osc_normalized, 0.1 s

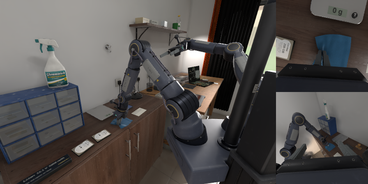R 509 136 1257, -35 87 -35, 93 29 -21, 110. L 368 499 797, 18 21 -96, 78 -63 0, 4. Camera -418 464 1333, 93 -12 -36, -13 -99 1

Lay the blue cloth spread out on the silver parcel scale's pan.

[0.001, 0.002, -0.001, 0.000, 0.000, 0.000, -1.00, 0.001, -0.006, 0.031, 0.000, 0.000, 0.000, 0.92]
